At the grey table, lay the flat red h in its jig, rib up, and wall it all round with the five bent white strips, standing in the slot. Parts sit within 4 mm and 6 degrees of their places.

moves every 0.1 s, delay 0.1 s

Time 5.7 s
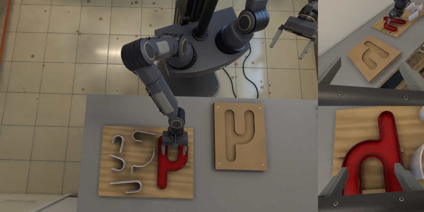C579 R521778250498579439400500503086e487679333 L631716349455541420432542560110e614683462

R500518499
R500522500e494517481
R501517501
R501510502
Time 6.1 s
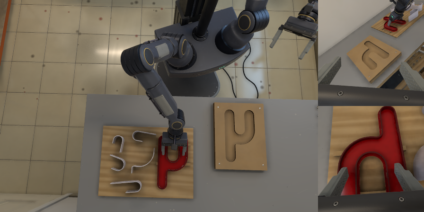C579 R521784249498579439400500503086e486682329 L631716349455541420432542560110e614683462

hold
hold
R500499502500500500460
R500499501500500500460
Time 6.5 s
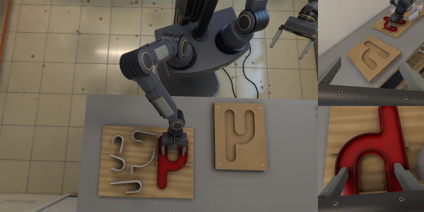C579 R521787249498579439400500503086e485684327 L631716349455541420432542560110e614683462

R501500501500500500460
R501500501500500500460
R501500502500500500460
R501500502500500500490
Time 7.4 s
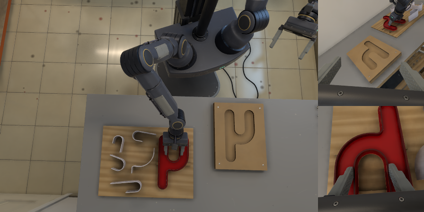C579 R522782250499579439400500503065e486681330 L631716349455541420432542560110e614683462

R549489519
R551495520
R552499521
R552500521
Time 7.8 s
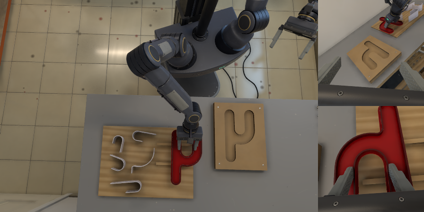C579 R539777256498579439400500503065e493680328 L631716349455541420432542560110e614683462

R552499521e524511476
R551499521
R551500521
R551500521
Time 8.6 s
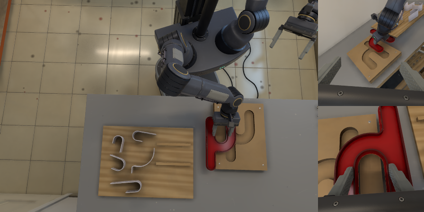C579 R581777273498579439400500503065e519686313 L631716349456541420432542560110e614683462

R545503519e537516491
R538505516
R528507512
R519508508
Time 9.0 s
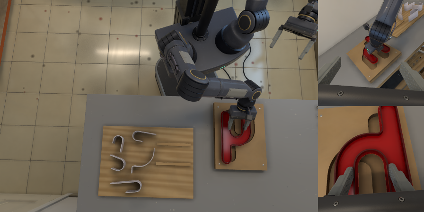C579 R600779280498579439400500503065e535692310 L631716349455541420432542560110e614683462

R509505504
R504501502499500500500
hold
R501500502
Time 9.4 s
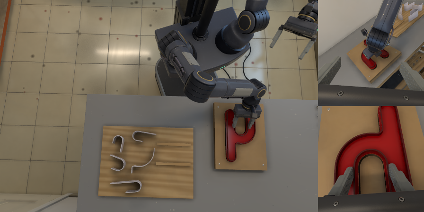C579 R605781281498579439400500503065e540694310 L631716349455541420432542560110e614683462

R500501502
R500504502
R500507501
R500507501
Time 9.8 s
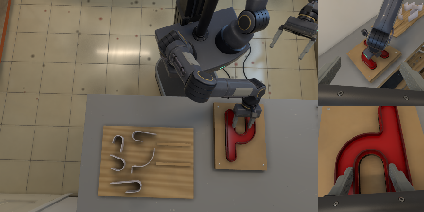C579 R605781282498579438400500503065e540694310 L631716350455541420432542560110e614683462

R499504501
R500501501
R501500500
R503501501
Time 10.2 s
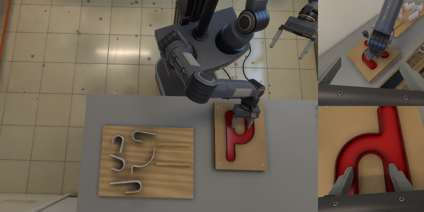C579 R604783282498579439400500503065e541695309 L631716350455541420432542560110e614683462

R503501502
R501500503
R500500503500500500500
R500501502
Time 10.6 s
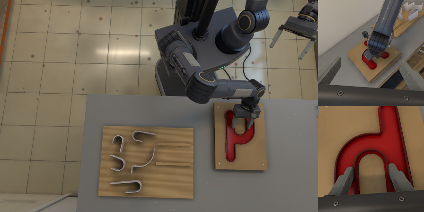C579 R605784282498579438400500503065e541695309 L631716349455541420432542560110e614683462

R500502502
R501502501
hold
hold
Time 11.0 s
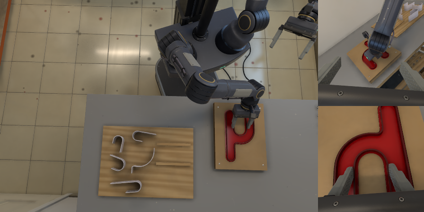C579 R605784282498579439400500503065e541696309 L631716349455541420432542560110e614683462

hold
R500503502
R500507501500500500515
hold
R501502501
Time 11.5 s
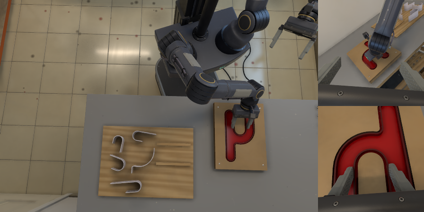C579 R605786282498579439400500503065e542696309 L631716350455541420432542560110e614683462

hold
hold
hold
R500497502500500500460
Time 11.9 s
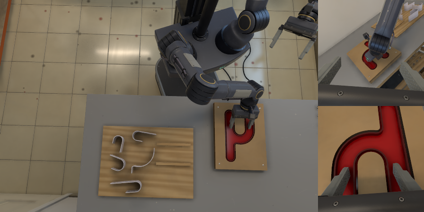C579 R605787281498579439400500503080e542697308 L631716349455541420432542560110e614683462

R500485501500500500460
R497471500500500500460
R486462496500502500460
R472461491500504500465
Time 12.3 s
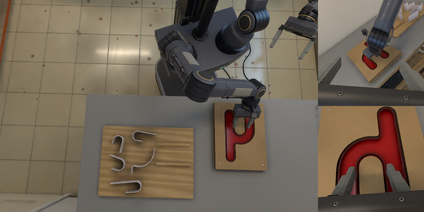C579 R604779281498579439400500503050e540694310 L631716349455541420432542560110e614683462

R459472486500506500500
R450485483500506501500e456488506
R445495481501507501500
R445499481501507500500
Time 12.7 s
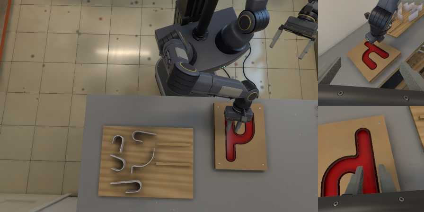C579 R586769275493579439401500511022e524685315 L631716350455541420432542560110e614683462

R444500481501508500500
R444500481501507500500
R445500481501507500500
R445500481500507500500
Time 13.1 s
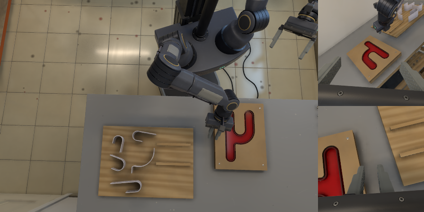C579 R563769267488580442402500521022e508681320 L631716349455541420432542560110e614683462

R446500482500507500500
R445499482501508500500e474498513
R444499482501508500500
R444499481500507500500
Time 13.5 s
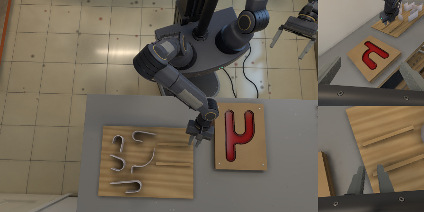C579 R540769259482581444405500531022e497679327 L631716350455541420432542560110e614683462

R444500481500507500500
R445500481501507500500
R445501481501507500500
R446502482500507500500
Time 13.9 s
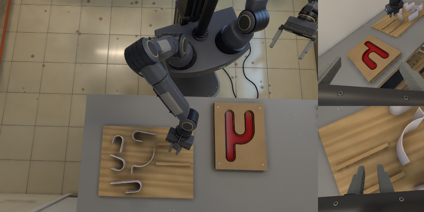C579 R517769250477582447408500540022e490678333 L631716350455541420432542560110e614683462

R450504484500506500500
R458507487500504500500
R470510490
R481512494500501501500e491512490
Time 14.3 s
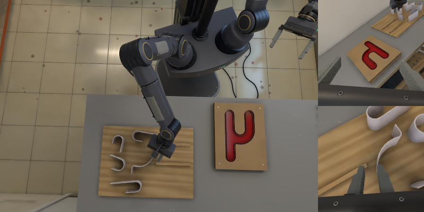C579 R497772244474582449412500547022e486679333 L631716350455541420432542560110e614683462

R492508498
hold
hold
hold
R501511501
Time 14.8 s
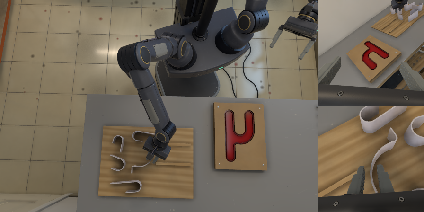C579 R494775242473582450412499547022e483682332 L631716350455541420432542560110e614683462

R501522501499500499500
R501526501
R501520502
R501511502
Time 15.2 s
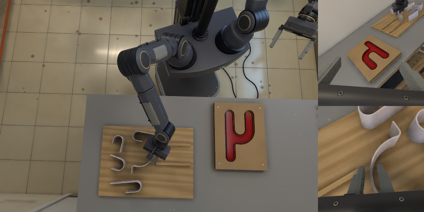C579 R494782242473582449412500547022e483684328 L631716349455541420432542560110e614683462

R501504502
hold
R501499502500501501478
hold
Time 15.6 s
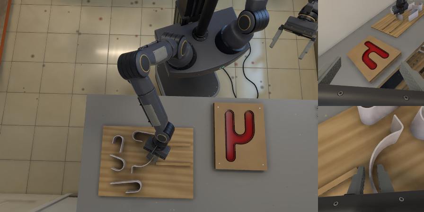C579 R494785242473582449412501547022e483686327 L631716350455541420432542560110e614683462

R501499501500500500500
hold
hold
hold
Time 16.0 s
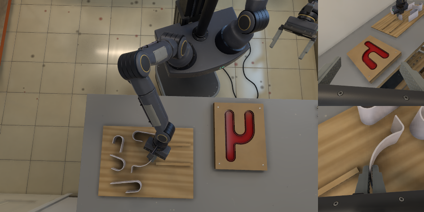C579 R494785242473582449412500547004e483686327 L631716349455541420432542560110e614683462

R501498502
R502487502
R506476503
R522471506
R539475509
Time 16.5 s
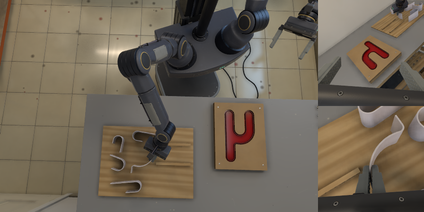C579 R495780243473582449412500548004e484683329 L631716349455541420432542560110e614683462

R551484512
R555493513
R555499513
R557499513500499500500e518508478
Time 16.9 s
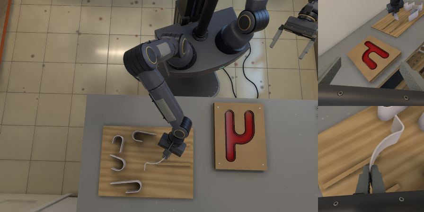C579 R513773246473582449412500548004e490681329 L631716349455541420432542560110e614683462

R557500513e520509477
R556500513e523510477
R556500513
R556499514
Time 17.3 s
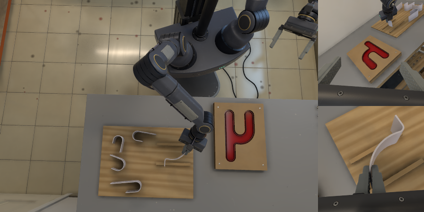C579 R536773251473582449412500547004e498683321 L631716349455541420432542560110e614683462

R557499514500499500500
R557499513
R557500513
R556500513
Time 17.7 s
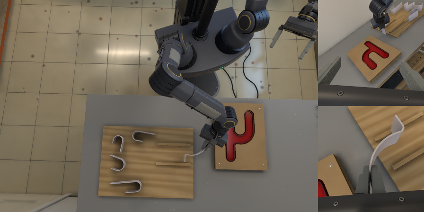C579 R559773256474582449411500546004e512687313 L631716349455541420432542560110e614683462

R555500513500499500500
R557500514e541518489
R557500514
R555500513
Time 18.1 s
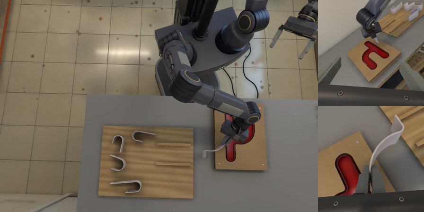C579 R582773261474582449411500545004e529692309 L631716349456541420432542560110e614683462

R556500513
R555501513499499500500
R549503512
R542504510
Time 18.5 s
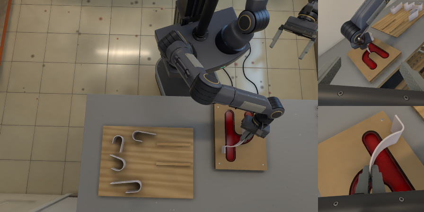C579 R605773266474582449411500545004e548699309 L631716349456541420432542560110e614683462

R532507508
R522508506
R511506504
hold
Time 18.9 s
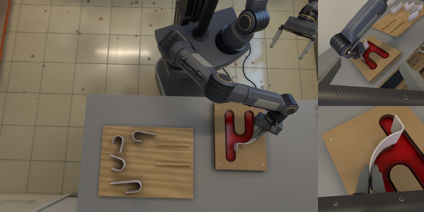C579 R619776269474582449411500545004e560705312 L631716349455541420432542560110e614683462

hold
hold
R501504501500499500500
R501508501500498500500
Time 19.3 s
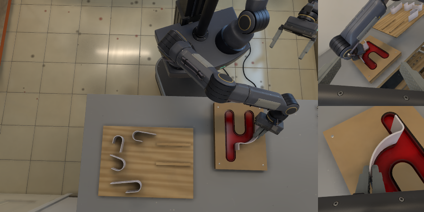C579 R619776269474582449411500545004e561705312 L631716350455541420432542560110e614683462

R500508501
R499504501
R500502501
R502501500
